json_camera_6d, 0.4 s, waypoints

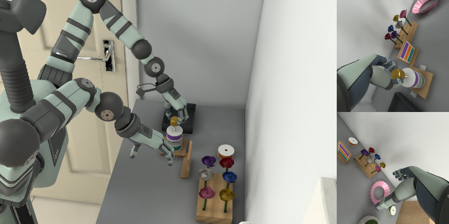R -45 117 1109, -1 76 65, 100 4 -3, 81, tips 13 -10 103, 18 89 104, 3 90 105, -11 90 102. L 23 26 1468, -1 76 65, -82 -38 42, 25, tips 13 -20 104, 20 -57 105, 5 -57 105, -8 -36 47. Base. Camera 1112, 1 -76 -65
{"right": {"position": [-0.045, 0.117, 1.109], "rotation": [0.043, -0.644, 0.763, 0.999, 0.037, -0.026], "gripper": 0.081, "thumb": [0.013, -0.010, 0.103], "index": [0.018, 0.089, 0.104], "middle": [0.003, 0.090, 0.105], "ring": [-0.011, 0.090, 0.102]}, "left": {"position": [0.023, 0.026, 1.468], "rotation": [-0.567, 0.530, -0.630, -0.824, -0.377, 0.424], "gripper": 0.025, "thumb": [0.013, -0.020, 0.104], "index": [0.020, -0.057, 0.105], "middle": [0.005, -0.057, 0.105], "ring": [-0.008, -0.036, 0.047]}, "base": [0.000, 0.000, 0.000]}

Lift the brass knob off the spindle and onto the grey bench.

{"right": {"position": [-0.046, 0.117, 1.109], "rotation": [0.044, -0.645, 0.763, 0.999, 0.037, -0.026], "gripper": 0.081, "thumb": [0.013, -0.010, 0.103], "index": [0.018, 0.089, 0.104], "middle": [0.003, 0.090, 0.105], "ring": [-0.011, 0.090, 0.102]}, "left": {"position": [0.016, 0.024, 1.470], "rotation": [-0.599, 0.518, -0.611, -0.801, -0.398, 0.448], "gripper": 0.010, "thumb": [0.014, -0.040, 0.098], "index": [0.019, -0.047, 0.102], "middle": [0.005, -0.048, 0.102], "ring": [-0.008, -0.035, 0.048]}, "base": [0.000, 0.000, 0.000]}
